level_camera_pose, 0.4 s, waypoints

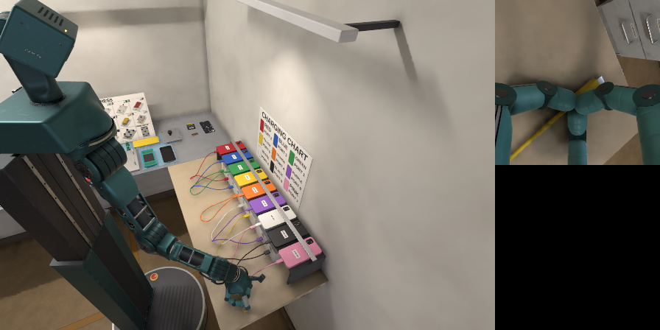R 17 1014 332, 20 89 -41, -57 -23 -79, 1, tips 0 -10 136, 5 3 133, -9 5 136. Base. Camera 1016, 2 67 75, 100 -3 0
R504753333520589459443477421001t500500500i500500500m500500500 B500500500

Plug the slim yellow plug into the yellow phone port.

R504753333520589459443477421000t500514490i486492487m518489484
